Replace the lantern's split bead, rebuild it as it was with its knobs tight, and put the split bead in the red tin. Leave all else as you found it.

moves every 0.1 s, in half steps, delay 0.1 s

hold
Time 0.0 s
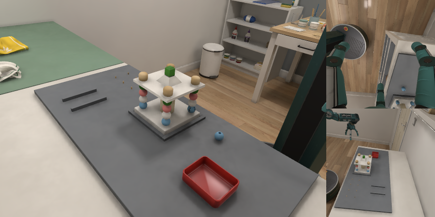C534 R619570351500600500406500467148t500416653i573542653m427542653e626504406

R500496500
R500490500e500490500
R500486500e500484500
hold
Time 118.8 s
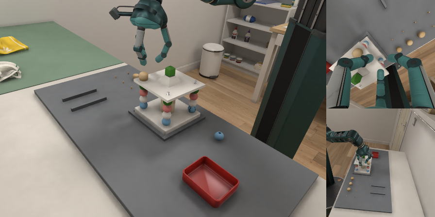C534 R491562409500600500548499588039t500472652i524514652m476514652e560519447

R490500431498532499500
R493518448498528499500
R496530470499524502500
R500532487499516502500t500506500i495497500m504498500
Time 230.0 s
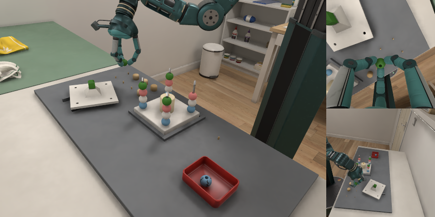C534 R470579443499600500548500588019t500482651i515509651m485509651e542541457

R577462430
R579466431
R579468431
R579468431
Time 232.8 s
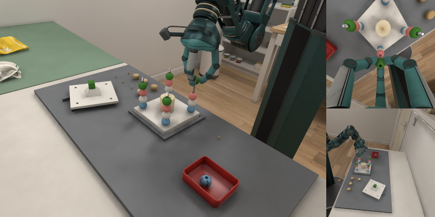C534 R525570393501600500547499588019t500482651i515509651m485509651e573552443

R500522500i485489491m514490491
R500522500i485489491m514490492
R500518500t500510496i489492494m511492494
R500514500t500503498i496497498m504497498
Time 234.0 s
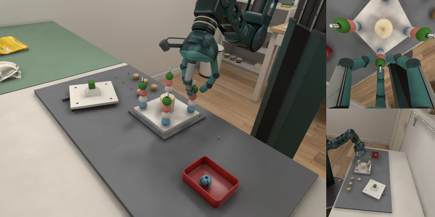C534 R525576393501600500547500588034t500474652i522513651m478513652e576553445

R500490500t500499501
R500478500499500502500
R498458499
R497442501t500498500i502501500m498501500
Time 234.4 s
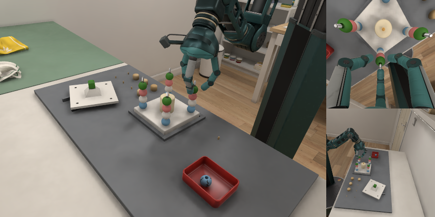C534 R525573393500600500547500588038t500472653i523514652m476514652e575553445

R485442504500502500500t500497500i503502500m497502500
R467452509i503502500
R437470517500504500500m498501500
R410486522500506500500
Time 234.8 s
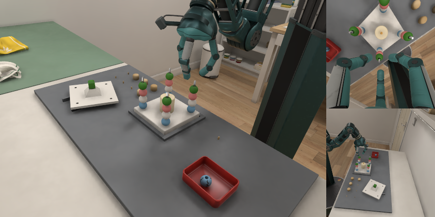C534 R521562394499600500548501588044t500469653i526515652m474515653e569550440

R394502528501508498500
R392510529500508500500
R392516529500506500500
R393520527501506503500
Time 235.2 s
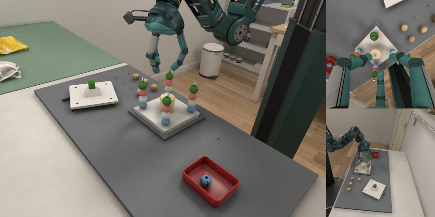C534 R500563400500600500553500585045t500469653i527515652m473515653e556546439

R393522527501508503500
R393526530499508502500
R393526530499508502500
R394528528499506502500
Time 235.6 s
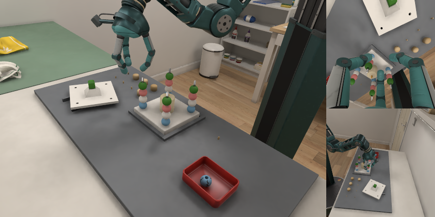C534 R477568406501600500557500582045t500469653i527515652m473515653e544540440

R395532526501506503500
R395534526501508503500
R405538524499508502500
R417538521499506502500
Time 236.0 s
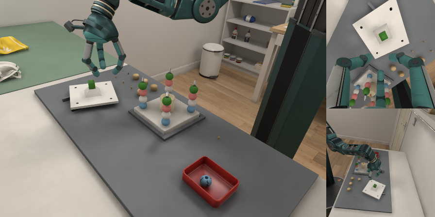C534 R456575412501600500561499579045t500469653i527515652m473515653e531530442

R443536513
R469528505
R488518501501502503500
hold
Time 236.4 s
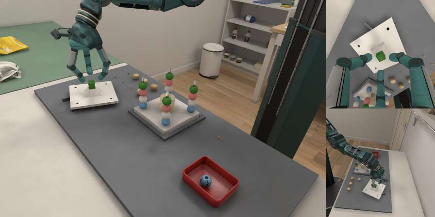C534 R445581415501600500563499578045t500469653i527515652m473515653e521519442

R501502498499500502500
hold
hold
R500506500
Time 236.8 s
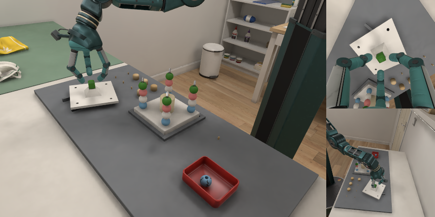C534 R445582415500600500563500577045t500469653i527515652m473515653e521519442

R501512498t500503500i498499500m503498500
R501516498t500509500i493496500m507496500
R500518500t500512500i490494500m511494500
R500518500t500508500i490494500m509495500
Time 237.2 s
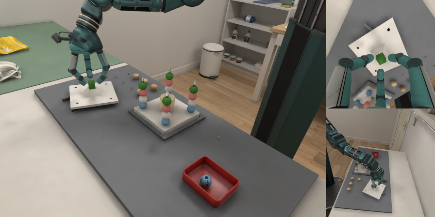C534 R445584415500600500563500578035t500475653i523513652m477513653e521519442

R500516500t500505498i494497498m507496497
R500514500t500511495i488493493m513492493
R500510500t500515493i483490490m518490489
R500508500t500515493m518490490
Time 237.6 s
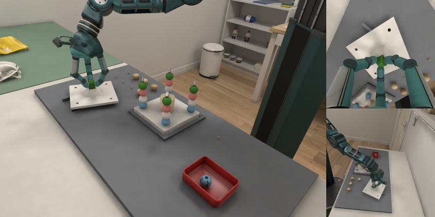C534 R445587415500600500563500578019t500482651i515509651m484509651e520518442

Rt500515493i483490490m519489489
hold
Ri484491491
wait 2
R501502498
R501492498e500486500
R501476498e498468499
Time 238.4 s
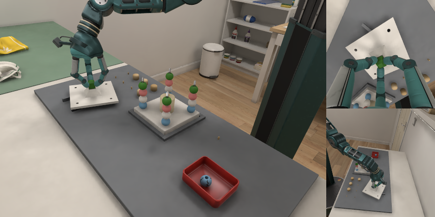C534 R445587415500600500563500577018t500482651i514508650m484509651e520518442

R499456497t500511495i492496496m513491493e500456500
R500442500m513491493e502458501
R502444501i492496496m514490492e502460501
R501448503t500513494i491495495m515490491e502460501
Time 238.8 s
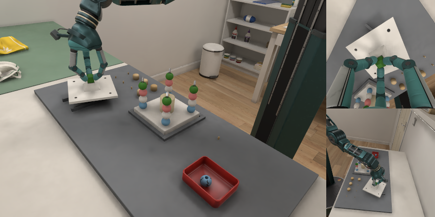C534 R445580415500600500563500578017t500482651i513507650m484509651e520510442

R500456500i490494495m516489491e500458500
R498458499t500515492i488493493m518488489e500458500
R500460500t500516492i487493493m519487489e500458500
R502458501m519487489e500458500
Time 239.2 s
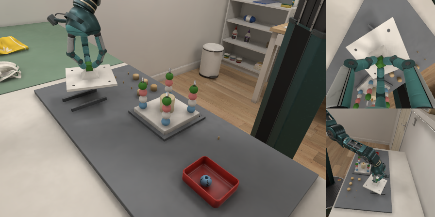C534 R445570415500600500563500578017t500482651i513507650m484509651e520502442

R502456501m519487488e500456500
R500456500m519487488e500454500
R500462500m519486488e498452499
R500476500m519486488e496458498
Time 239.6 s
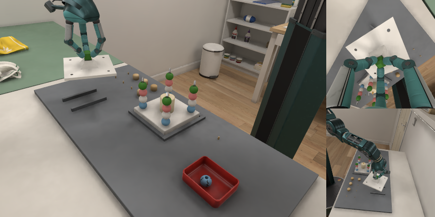C534 R445561415500600500563500578017t500482651i513507650m484509651e520493442

R500490500m518486488
Rm518486488
Rt499516492m518486488
Rt499516492m518486488
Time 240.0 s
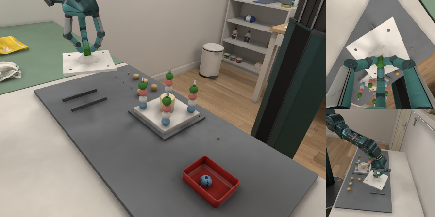C534 R445558415500600500563500578017t500482651i513507650m484509651e520488442

Rt499516492i488493493m518485488
R503496499t499516492m518485488
R508488497500498500500t499516492m518485488
R519480493500496500500t499516492m518485488
R542476486500492500500t499516492m518485488
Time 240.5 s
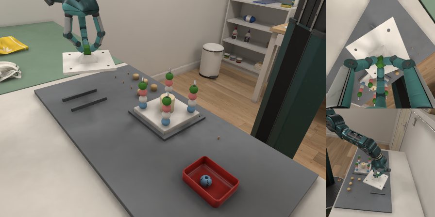C534 R446557415500600500563500578017t500482651i513507650m484509651e521489442

R569478479500488500500t499516492m518485488
R590484471500484500500t499517492i488494494m518484488
R601488468500484500500t499517492m518484488
R604494467501484498500t499517491m518484487
